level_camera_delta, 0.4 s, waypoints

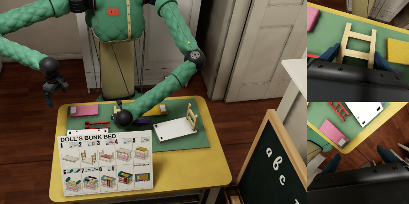R -445 1128 1125, 0 100 0, -36 0 -93, 110. L -121 1335 1197, -10 71 70, 99 0 13, 103. Base. Camera 1360, 3 71 70, 100 -4 0

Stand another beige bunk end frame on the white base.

R500500500 L533425479493481460489 B500500500
